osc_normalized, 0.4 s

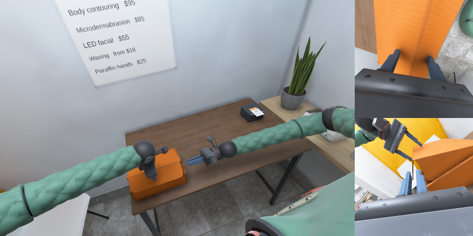R 566 77 154, 8 100 0, 87 -8 -49, 12. L 598 261 164, 24 -2 -97, -97 8 -24, 66. Base. Camera 100 245 856, 74 -22 -64, -37 -92 -12

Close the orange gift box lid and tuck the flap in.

[0.034, -0.021, -0.001, -0.050, -0.011, 0.014, 0.78, 0.000, 0.000, 0.000, 0.000, 0.000, 0.000, -0.19, 0.000, 0.000, 0.000]
